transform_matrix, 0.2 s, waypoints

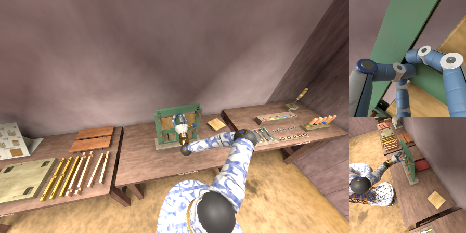R 629 -2 382, 95 0 33, 33 0 -95, 7, tips 0 3 130, 15 -3 139, -15 -3 140. Base. Head -10 43. Camera 22 136 941, 72 -13 -68, -18 -98 0
matrix: 0.004 0.326 0.945 0.629 -1.000 -0.003 0.005 -0.002 0.004 -0.945 0.326 0.382; gripper: 0.007; thumb: 0.000 0.003 0.130; index: 0.015 -0.003 0.139; middle: -0.015 -0.003 0.140
base: 0.000 0.000 0.000
head: -0.178 0.750

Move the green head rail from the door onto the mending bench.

matrix: 0.004 0.329 0.944 0.629 -1.000 -0.002 0.005 -0.002 0.003 -0.944 0.329 0.380; gripper: 0.004; thumb: 0.000 -0.002 0.137; index: -0.011 -0.006 0.126; middle: 0.011 -0.006 0.126
